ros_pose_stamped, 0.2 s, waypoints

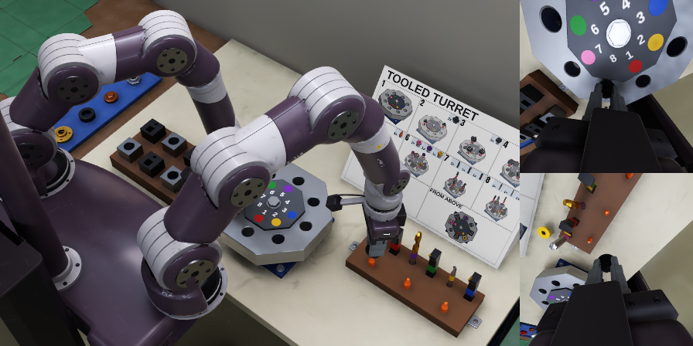R 423 -330 175, -1 0 -100, -71 -71 0, 18. L 362 -3 106, -1 0 -100, -71 -71 0, 18. Base. Camera -291 -690 1362, 47 43 -77, 64 -77 -4
right_pose: {position: {x: 0.4230, y: -0.3303, z: 0.1751}, orientation: {x: 0.924, y: -0.383, z: -0.003, w: 0.001}}
right_gripper: {position: 0.0183}
left_pose: {position: {x: 0.3618, y: -0.0029, z: 0.1062}, orientation: {x: -0.924, y: 0.383, z: 0.004, w: 0.001}}
left_gripper: {position: 0.0183}
base: {forward: 0.0000, left: 0.0000, turn_left: 0.000}

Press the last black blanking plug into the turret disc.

right_pose: {position: {x: 0.4231, y: -0.3304, z: 0.1750}, orientation: {x: 0.924, y: -0.383, z: -0.004, w: 0.001}}
right_gripper: {position: 0.0091}
left_pose: {position: {x: 0.3619, y: -0.0035, z: 0.1134}, orientation: {x: -0.924, y: 0.383, z: 0.001, w: 0.000}}
left_gripper: {position: 0.0287}
base: {forward: -0.0002, left: -0.0001, turn_left: 0.000}
